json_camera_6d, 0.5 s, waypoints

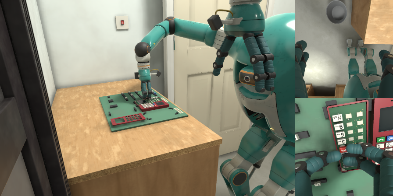R -8 1 975, 6 96 28, 23 25 -94, 4, tips 0 -13 130, 12 12 131, -12 5 130. L 203 -50 443, 5 94 34, -31 -31 90, 126, tips 0 75 145, 12 -74 147, -12 -74 147. Base. Camera 354, -5 -94 -33
{"right": {"position": [-0.008, 0.001, 0.975], "rotation": [0.970, -0.124, 0.208, 0.234, 0.254, -0.939], "gripper": 0.004, "thumb": [0.000, -0.013, 0.130], "index": [0.012, 0.012, 0.131], "middle": [-0.012, 0.005, 0.130]}, "left": {"position": [0.203, -0.050, 0.443], "rotation": [-0.951, 0.148, -0.273, -0.306, -0.305, 0.902], "gripper": 0.126, "thumb": [0.000, 0.075, 0.145], "index": [0.012, -0.074, 0.147], "middle": [-0.012, -0.074, 0.147]}, "base": [0.000, 0.000, 0.000]}

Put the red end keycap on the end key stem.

{"right": {"position": [-0.008, 0.004, 0.976], "rotation": [0.970, -0.124, 0.208, 0.234, 0.252, -0.939], "gripper": 0.000, "thumb": [0.000, -0.011, 0.128], "index": [0.012, 0.006, 0.128], "middle": [-0.012, 0.006, 0.130]}, "left": {"position": [0.203, -0.050, 0.443], "rotation": [-0.951, 0.147, -0.273, -0.306, -0.305, 0.902], "gripper": 0.126, "thumb": [0.000, 0.075, 0.145], "index": [0.012, -0.074, 0.147], "middle": [-0.012, -0.074, 0.147]}, "base": [0.000, 0.000, 0.000]}
